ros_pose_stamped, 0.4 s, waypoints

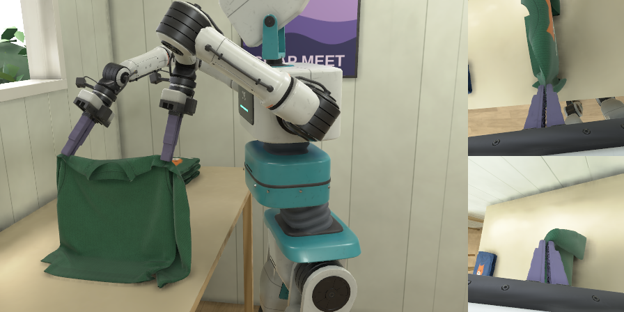R 617 -130 1088, 53 36 -77, -32 -75 -58, 4. L 351 -12 1089, 27 18 -95, -37 -89 -27, 4. Base. Camera 357 1138 1379, -15 -96 -25, -99 16 -2
right_pose: {position: {x: 0.6171, y: -0.1299, z: 1.0881}, orientation: {x: -0.909, y: 0.237, z: -0.225, w: 0.258}}
right_gripper: {position: 0.0045}
left_pose: {position: {x: 0.3510, y: -0.0123, z: 1.0886}, orientation: {x: -0.965, y: 0.204, z: -0.113, w: 0.116}}
left_gripper: {position: 0.0036}
base: {forward: 0.0000, left: 0.0000, turn_left: 0.000}

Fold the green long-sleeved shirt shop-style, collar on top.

right_pose: {position: {x: 0.6020, y: -0.1660, z: 1.0544}, orientation: {x: -0.907, y: 0.241, z: -0.237, w: 0.252}}
right_gripper: {position: 0.0064}
left_pose: {position: {x: 0.3361, y: -0.0486, z: 1.0552}, orientation: {x: -0.966, y: 0.208, z: -0.111, w: 0.109}}
left_gripper: {position: 0.0015}
base: {forward: 0.0000, left: -0.0001, turn_left: 0.000}
